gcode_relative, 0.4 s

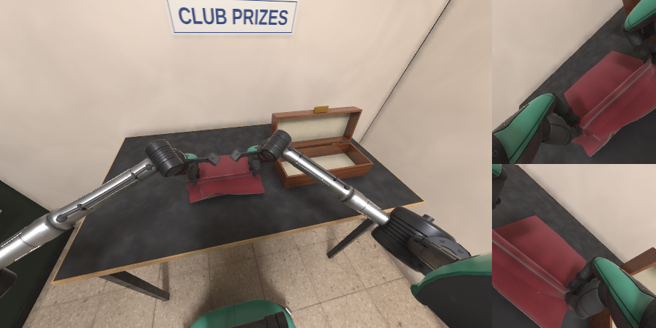R 544 -138 68, 0 -1 -100, 100 10 0, 0, tips 17 33 123, 22 44 123, 5 39 121, -10 43 56, -22 42 51. L 526 74 80, -1 1 -100, -100 10 1, 0, tips 15 -38 125, 24 -47 125, 7 -48 126, -10 -43 56, -22 -42 51. Base. Camera 139 -17 518, 69 -16 -70, -19 -98 2

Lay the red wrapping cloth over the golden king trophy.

T1 G91 G1 X50.3 Y3.1 Z-26.5
T2 G91 G1 X44.4 Y0.8 Z-13.3
